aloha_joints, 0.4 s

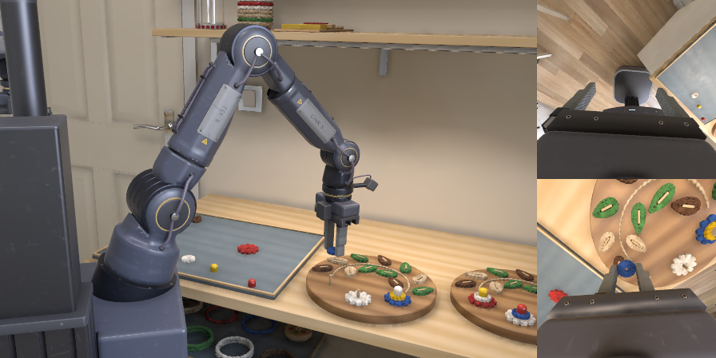R joints 70 12 -10 104 -2 45 -3, 131 -592 85, 0 0 -100, -97 -26 0, 33. L joints -31 20 -7 88 -16 81 28, 431 111 291, 0 0 -100, 0 -100 0, 110. Torso joints 492. Base. Camera -940 -178 582, 93 -22 -28, -23 -97 2
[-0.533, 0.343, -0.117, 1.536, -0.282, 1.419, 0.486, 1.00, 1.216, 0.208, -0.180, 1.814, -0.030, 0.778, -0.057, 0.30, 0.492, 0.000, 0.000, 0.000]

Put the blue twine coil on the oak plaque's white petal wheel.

[-0.533, 0.342, -0.117, 1.538, -0.283, 1.417, 0.486, 1.00, 1.459, 0.212, -0.256, 1.818, 0.138, 0.770, -0.252, 0.23, 0.493, 0.000, 0.000, 0.000]
